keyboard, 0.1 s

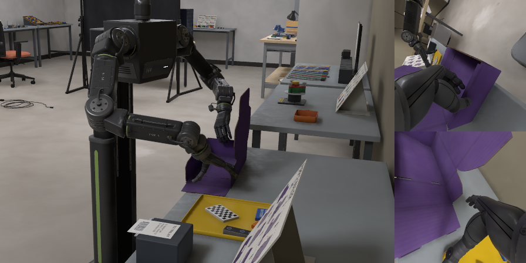R 69 590 1498, 1 100 2, 92 -2 40, 81, tips 13 -31 89, 18 110 90, 4 110 91, -11 110 87, -25 102 74. L 125 561 1881, 33 94 -10, 45 -6 89, 20, tips 15 -19 104, 17 -53 105, 2 -51 104, -10 -47 101, -23 -50 91. Base. Camera 1458, 1 27 96, 100 -2 0

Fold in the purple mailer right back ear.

R> d2 f4 s2 q2 l1 little -1 1 -2 L> a1 r3 s10 q3 j2 z33 thumb -1 8 0 index 0 -5 0 middle 1 -6 0 ring 0 -6 0 little 0 -4 0
